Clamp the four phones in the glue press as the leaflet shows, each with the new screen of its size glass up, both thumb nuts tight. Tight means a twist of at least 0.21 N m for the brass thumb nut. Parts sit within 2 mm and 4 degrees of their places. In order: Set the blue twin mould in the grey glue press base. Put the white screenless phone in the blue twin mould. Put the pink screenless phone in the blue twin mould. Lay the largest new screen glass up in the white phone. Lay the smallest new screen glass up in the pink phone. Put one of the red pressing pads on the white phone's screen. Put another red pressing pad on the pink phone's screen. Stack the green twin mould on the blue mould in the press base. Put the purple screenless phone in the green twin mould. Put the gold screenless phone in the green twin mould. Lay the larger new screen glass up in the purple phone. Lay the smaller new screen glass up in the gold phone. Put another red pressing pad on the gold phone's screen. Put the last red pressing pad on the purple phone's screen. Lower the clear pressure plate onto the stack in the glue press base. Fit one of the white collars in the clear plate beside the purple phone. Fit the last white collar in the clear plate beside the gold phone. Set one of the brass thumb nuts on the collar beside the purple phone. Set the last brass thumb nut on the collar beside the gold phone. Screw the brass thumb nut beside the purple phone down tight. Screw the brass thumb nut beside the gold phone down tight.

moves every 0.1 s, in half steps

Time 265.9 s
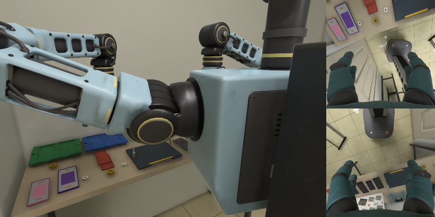C515 R539536396500600500402500480112t519434631i519566631m481566631r481434631e605507423 L457542389500600500598500520112t519566631i519434631m481434631r481566631e436494316

R502500498 L502498498
B503500502
B510501506
L502500500 B521502513
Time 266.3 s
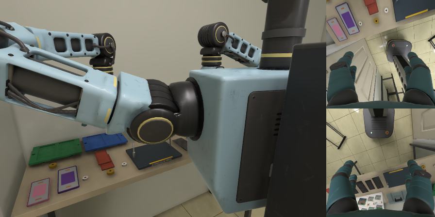C515 R538536397500600500402500479112t519434631i519566631m481566631r481434631e604507425 L456542390500600500598500521112t519566631i519434631m481434631r481566631e435494317

B531503519
B540504524
B547505528
B553505532
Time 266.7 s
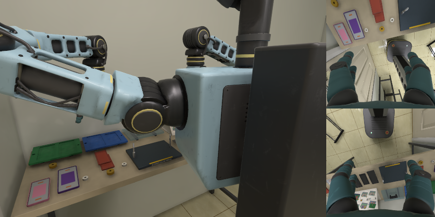C515 R527536413500600500404500471112t519434631i519566631m481566631r481434631e592508443 L446542399500600500596500529112t519566631i519434631m481434631r481566631e431494324

B556505535
B557506535
R504498498 B556506534
B554506533
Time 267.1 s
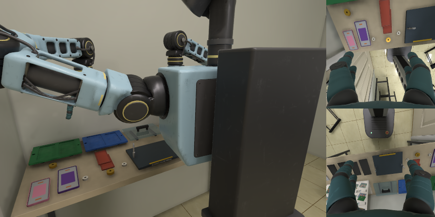C515 R510536433501600499408500462112t519434631i519566631m481566631r481434631e572507469 L431542411500600500592500538112t519566631i519434631m481434631r481566631e425494333

B549505530
B542504526
B534503521
B524502515
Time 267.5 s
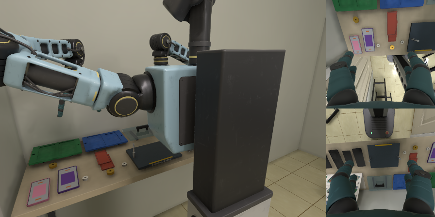C515 R498536444501600499410500456112t519434631i519566631m481566631r481434631e555507487 L421542417500600500590500544112t519566631i519434631m481434631r481566631e419494340

B513501508
hold
hold
hold
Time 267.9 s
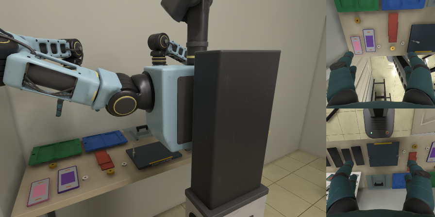C515 R497536445500600500411500454112t519434631i519566631m481566631r481434631e552507490 L419542417500600500589500546112t519566631i519434631m481434631r481566631e418494341

hold
hold
hold
hold
